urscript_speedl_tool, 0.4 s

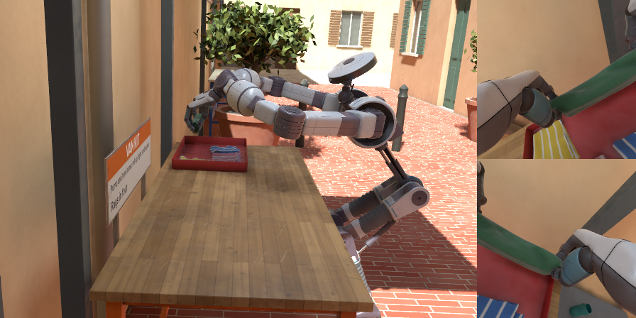R -182 452 2510, -11 99 0, -99 -11 6, 0, tips 22 50 152, 29 71 154, 6 69 153. L -188 452 2271, -11 99 -1, 99 11 -1, 0, tips 22 -51 151, 30 -71 154, 6 -67 153. Base. Camera 1459, 1 26 97, 100 -4 0

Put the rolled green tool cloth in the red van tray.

speedl(in_tool([0.008, 0.040, 0.054, 0.00, 0.00, 0.00]), a=5) # right
rq_move(255) # right
set_thumb([0.000, 0.000, 0.000]) # right
set_index([0.000, 0.000, 0.000]) # right
set_middle([0.000, 0.000, 0.000]) # right
speedl(in_tool([-0.007, -0.037, 0.053, 0.00, 0.00, 0.00]), a=5) # left
rq_move(255) # left
set_thumb([0.000, 0.000, 0.000]) # left
set_index([0.000, 0.000, 0.000]) # left
set_middle([0.000, 0.000, 0.000]) # left
set_base([0.000, 0.000, 0.000])
